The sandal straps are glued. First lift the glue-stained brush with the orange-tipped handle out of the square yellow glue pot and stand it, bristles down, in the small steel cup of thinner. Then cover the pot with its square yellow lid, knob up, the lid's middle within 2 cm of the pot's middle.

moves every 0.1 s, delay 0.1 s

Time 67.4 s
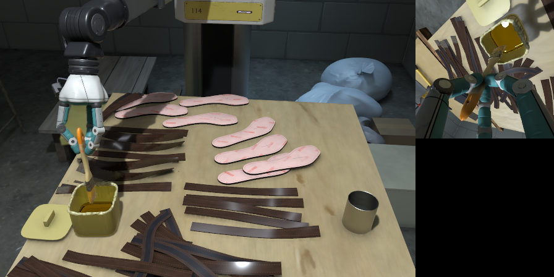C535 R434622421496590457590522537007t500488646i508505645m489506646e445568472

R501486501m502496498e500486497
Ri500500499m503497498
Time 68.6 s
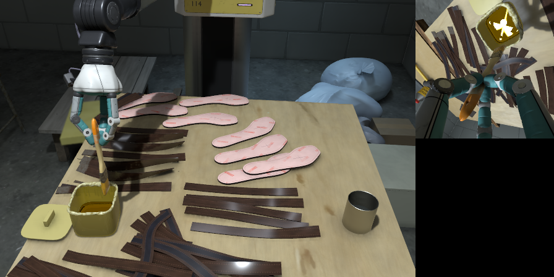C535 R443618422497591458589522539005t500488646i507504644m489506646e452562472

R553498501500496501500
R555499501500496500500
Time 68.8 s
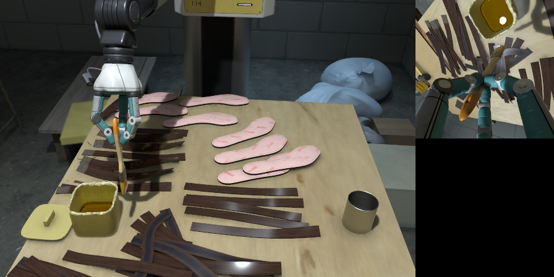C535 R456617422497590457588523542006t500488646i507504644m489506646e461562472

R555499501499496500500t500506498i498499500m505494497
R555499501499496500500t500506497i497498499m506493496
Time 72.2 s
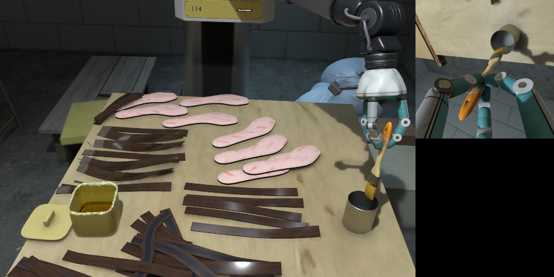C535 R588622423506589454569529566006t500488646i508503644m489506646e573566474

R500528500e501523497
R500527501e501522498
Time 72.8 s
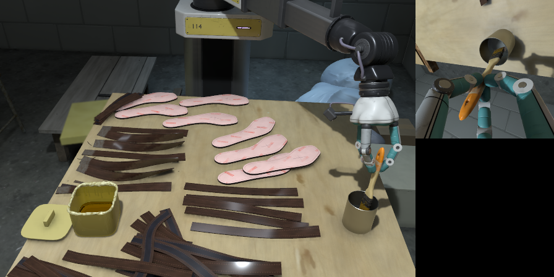C535 R588636423506589455569529567006t500488646i508503644m489506646e573581473

hold
hold
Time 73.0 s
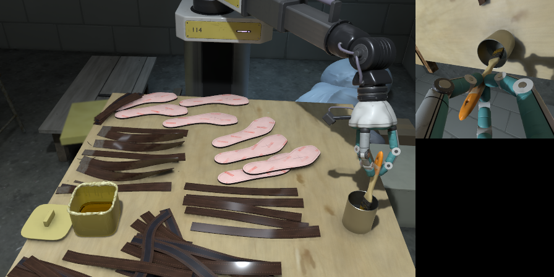C535 R588639423506589454569530566006t500488646i508503644m489506646e573584474

hold
hold
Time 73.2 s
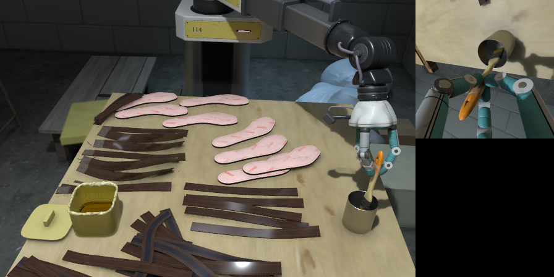C535 R588639423506589454569530566006t500488646i508503644m489506646e573584474

R503500501500501501500
R505501502
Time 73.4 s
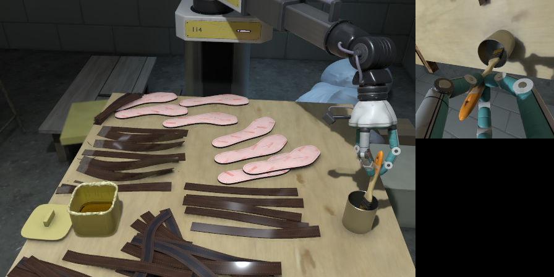C535 R588639423506589454569530566006t500488646i508503644m489506646e573584474

R506501502501501501500
R505500502
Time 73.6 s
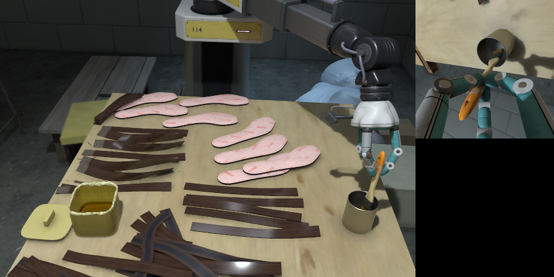C535 R589639423505589454569530566006t500488646i508503644m489506646e575584474

R504500502501500501500
R502500501501500501500
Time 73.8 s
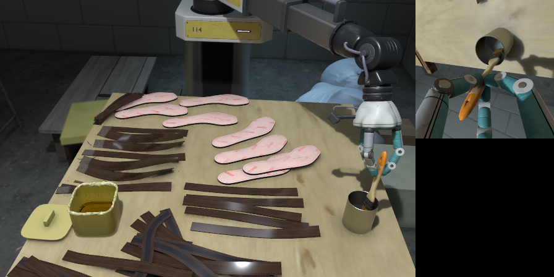C535 R590639423504589455569530566006t500488646i508503644m489506646e576584473

R502502497503500501500i498500499
R502504494505500501500t500504498i499500500m503496498
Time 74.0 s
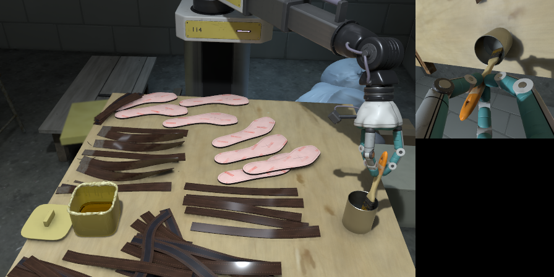C535 R590640423503590456569530566006t500488646i508503644m489506646e577584473

R502503495504500501500t500501499m501498499
Rt500499500i501500500m499500500
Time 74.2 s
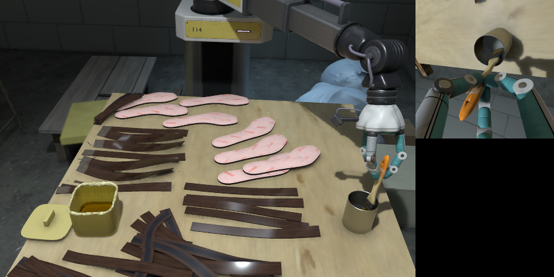C535 R591641422503592460569528567007t500488646i507504644m489506646e578584470

hold
Rt500499500i502500500m499500500
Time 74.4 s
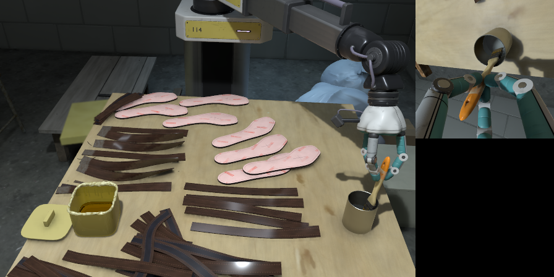C535 R591641422502592460569527567008t500487646i507504644m488507646e578584468

Rt500499500i502501500m499500500
Rt500497500i503502501m497501500
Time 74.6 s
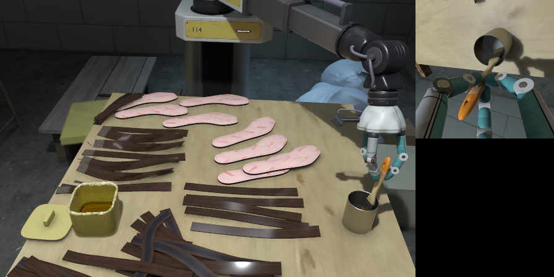C535 R591641422502592460569528567009t500486647i509504644m487507646e578584469

Rt500493500i507505501m494504500
Rt500491500i510506502m493505500
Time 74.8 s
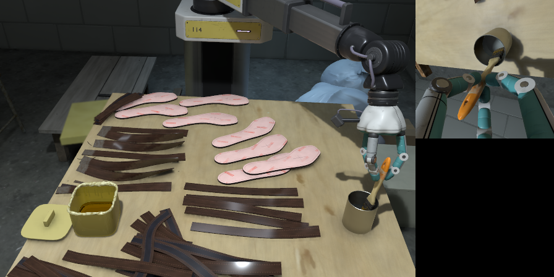C535 R591641422502592460569528567012t500485647i510505644m486507646e578584469

Ri509506502
Rt500496500
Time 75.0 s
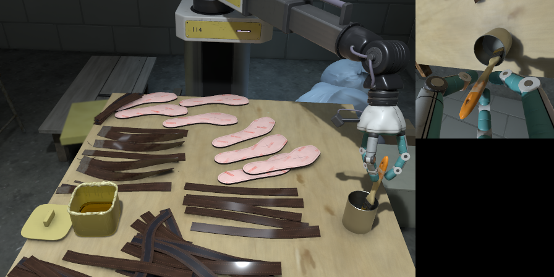C535 R591641422502592460569528567024t500479647i516508645m482511646e578584469

hold
hold
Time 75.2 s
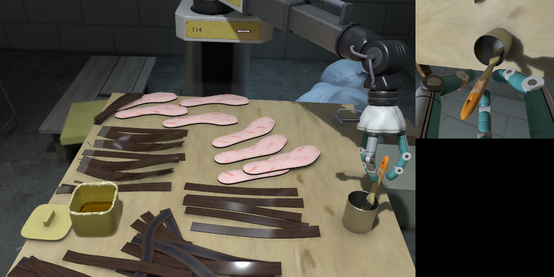C535 R591641422502592460569528567030t500477647i519511646m480512646e578584469

Ri501501500
hold
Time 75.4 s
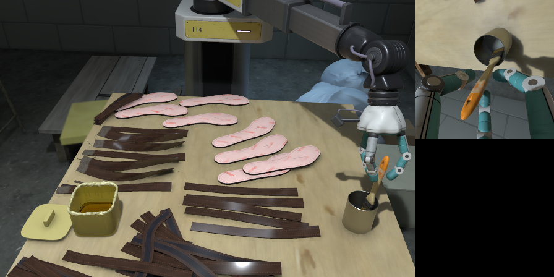C535 R591641422502592460569528567031t500476647i520511646m480512646e578584469

hold
R499500503t500496500i504502500m497502500
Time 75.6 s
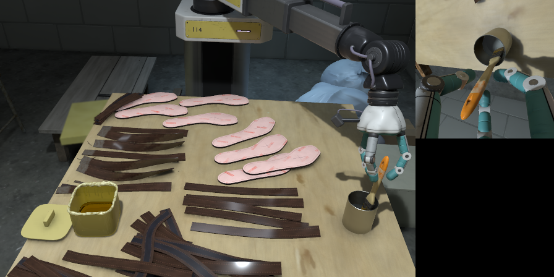C535 R591641422502592460569528567031t500476647i520512646m480512646e578584469

R498500507t500493500i506504500m494503500
R497499513t500492500i507504500m493504500
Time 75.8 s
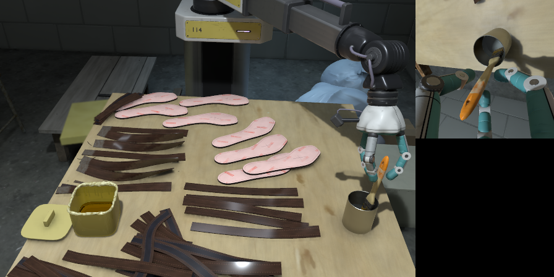C535 R591641422502592460569528567032t500476647i521512646m479512646e578584469

R495499518
R490499524
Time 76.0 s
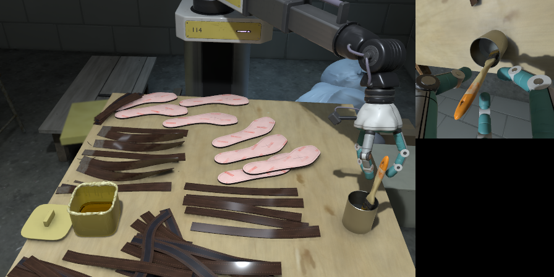C535 R590641425502592460569528567045t500469647i526515646m474515646e577584471

R483499526500501500500
R471499523500503499500
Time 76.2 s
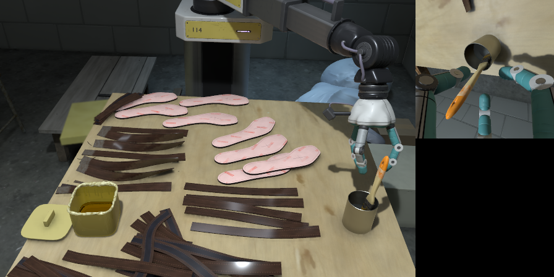C535 R588641429502592460569528567048t500468647i527516646m473516647e575584476

R460499516500506498500
R452499508500507498500
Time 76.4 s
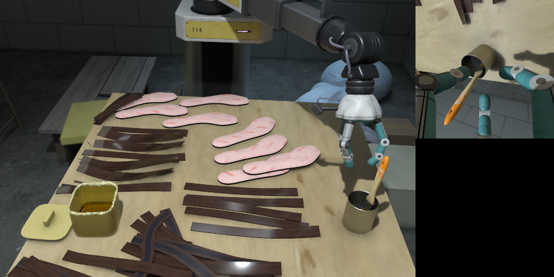C535 R580641435502592460571527565048t500468647i528516646m472516647e570584481

R448499501500507497500
R446498498500507497500
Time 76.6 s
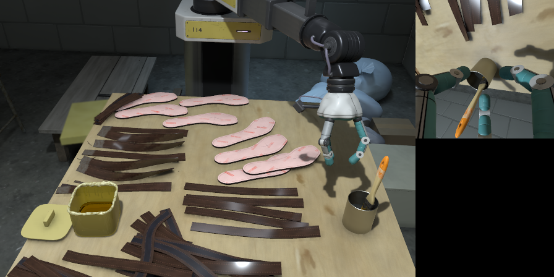C535 R572641436501591460574526562048t500468647i528516646m472516647e561584484

R446498497499507497500t500502500i499499500m501499500
R446499497499508498500t500505500i496498500m504497500
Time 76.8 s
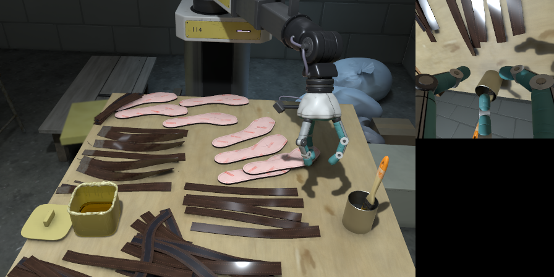C535 R558640435502591460579524557048t500468647i528516646m472516647e551584484

R446499497499508498500
R446499497499507498500t500505500i496498500m504498500
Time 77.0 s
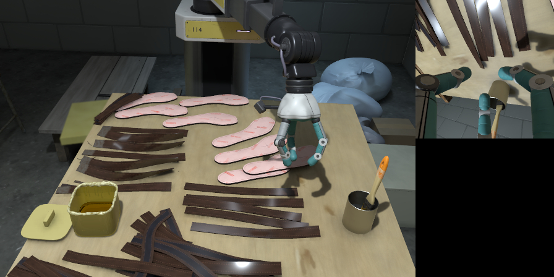C535 R546641434501591459582523552044t500471647i526515646m474515647e541584484

R446499497499507497500t500501500i499499500m501500500
R447499497499508497500t500504499i496497499m505498499
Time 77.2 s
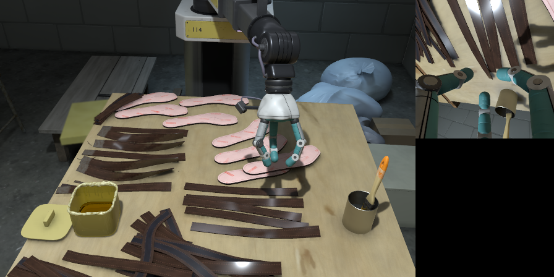C535 R535640433501591458585521548039t500473647i524514646m476514647e532584484

R446499497499508498500t500501500i500499500m501499500
R446499497499507498500i499499500m502499500
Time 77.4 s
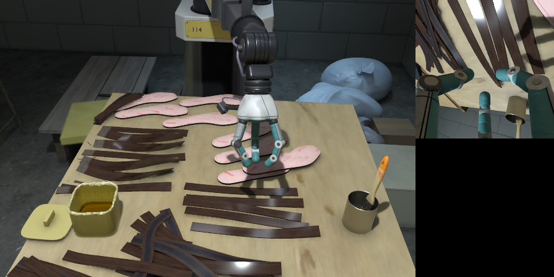C535 R526640433501591458588520544038t500474646i523513646m477514646e522584483

R446499497499507498500t500505499i494497498m506496498
R447499497500508497500t500501500i500501500m501500500
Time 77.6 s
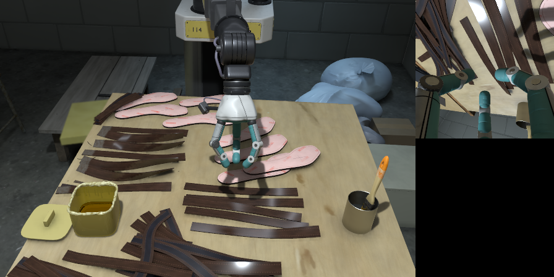C535 R514640432500591457590518539035t500475646i522513646m478513646e512584483

R447499497500508497500t500499501i500500501m499500501
R446499497499507498500t500497501
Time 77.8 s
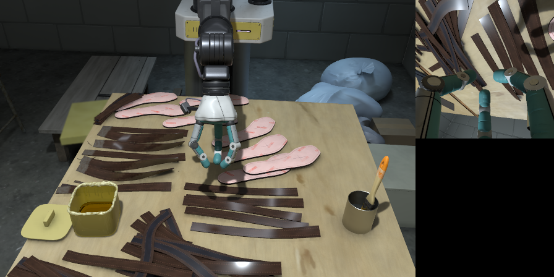C535 R500640431500590457593515533030t500477646i520512645m481511646e503584482

R446498497499507498500m498501501
R446498497499508498500
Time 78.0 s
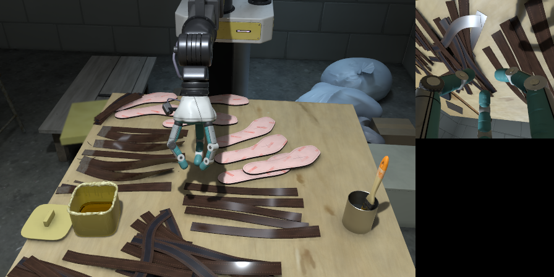C535 R491640430500590457595514529033t500475647i522512646m479512647e493584482

R447499497499508498500
R447499497500507498500
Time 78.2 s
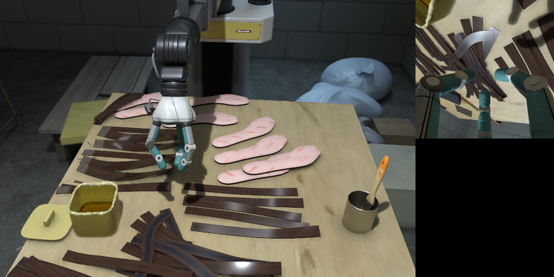C535 R477640429499590456597512522034t500475647i522512647m478512647e483584481

R446499497500507497500
R446499497499508497500
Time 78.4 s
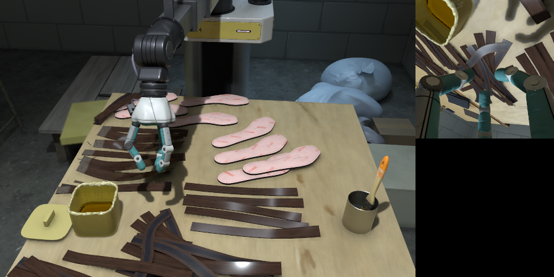C535 R465640428498590456598510517034t500475647i522512647m478512647e474584480

R446498497499508498500
R447498497499507498500
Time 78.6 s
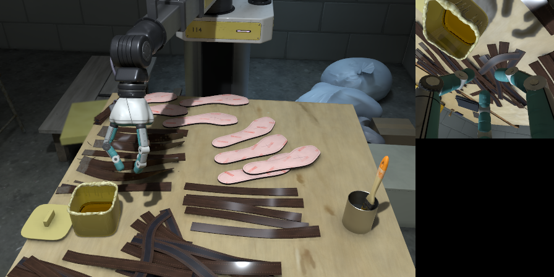C535 R454640427498590456599508511034t500475647i522512647m478512647e464584479

R446499497499507497500
R446499497500507497500
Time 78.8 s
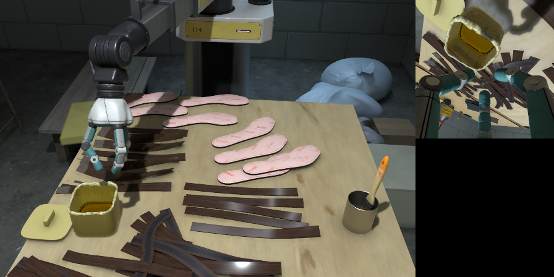C535 R445640427497589455599507508034t500475647i522512647m478512647e454584478

R447499497500508498500
R450498497499507498500
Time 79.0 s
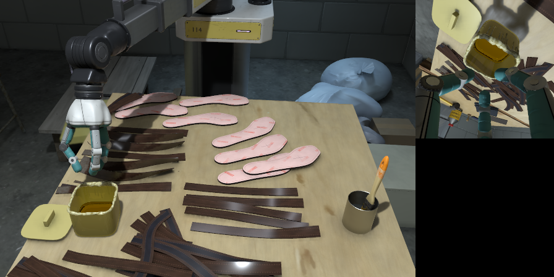C535 R433640426497589455600504503034t500475647i522512647m478512647e444584477

R455498498499506498500
R463499498500505498500
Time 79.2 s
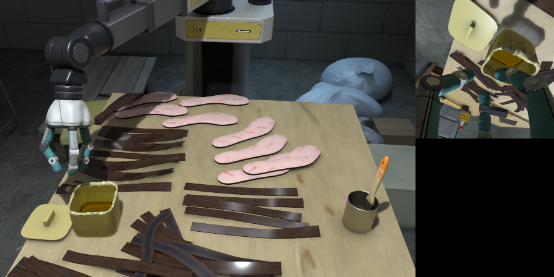C535 R420639425497589455600502496034t500475647i522512647m478512647e435584476

R472499499500504499500
R480499499499503500500
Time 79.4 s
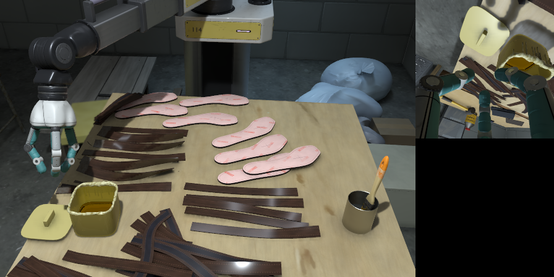C535 R413639424496589455600500493034t500475647i522512647m478512647e427584475

R489498500499502500500
R495499500
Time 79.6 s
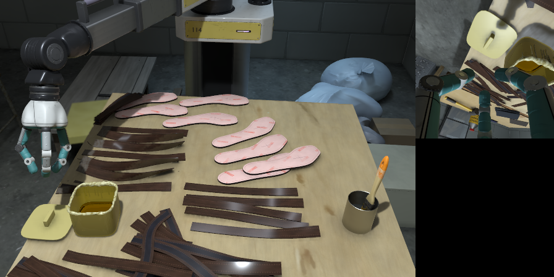C535 R409639424496589455600500491034t500475647i522512647m478512647e424584474

hold
R500499501
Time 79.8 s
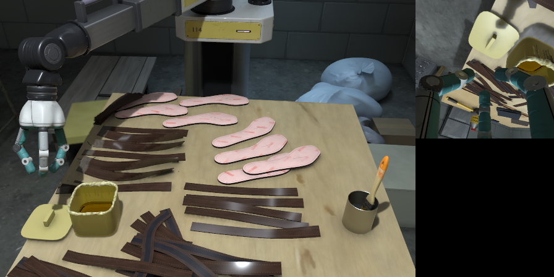C535 R408639424496589455600500490034t500475647i522512647m478512647e422584474

hold
R501499501
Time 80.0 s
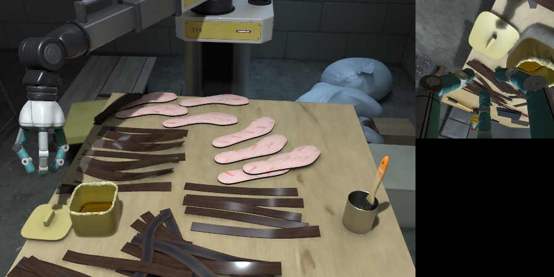C535 R408639424496589454600500490034t500475647i522512647m478512647e422584474

R501503500e500503498
R501510500e500510499
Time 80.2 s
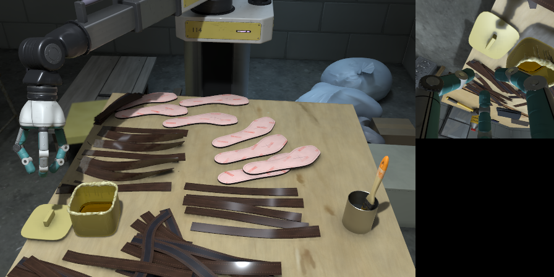C535 R408640424495589455600500490034t500475647i522512647m478512647e422584474

R500518501e500518499
R500524501e499522498
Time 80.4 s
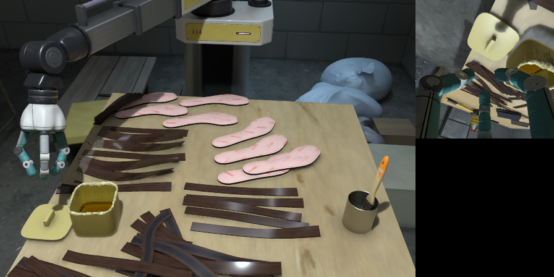C535 R408641424495589455600500490034t500475647i522512647m478512647e423586474

R500529501e499523495
R500528500e499523496
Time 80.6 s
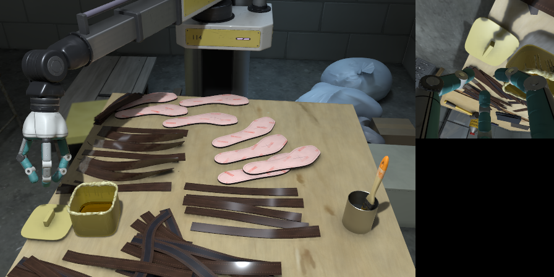C535 R408648424496589455600500490034t500475647i522512647m478512647e422591474

R500528500e500522497
R501526501e500522499
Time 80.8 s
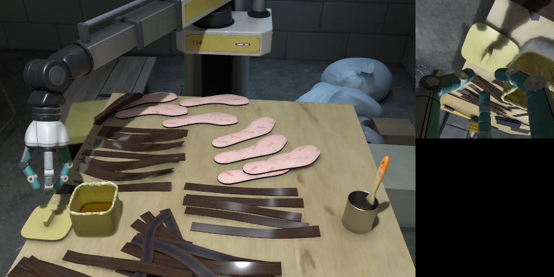C535 R408653424496590456600500490034t500475647i522512647m478512647e422596473

R501526501498500500500e500522499
R500525501e500522500
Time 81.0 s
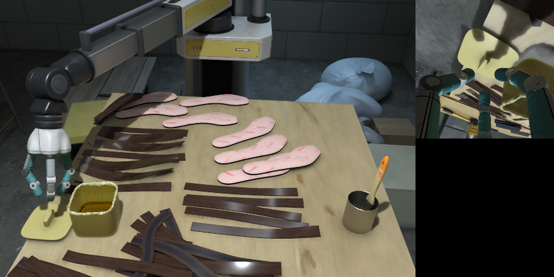C535 R408657424496590456600500490034t500475647i522512647m478512647e422601473

R500521501e500522502
R500513501e501516503
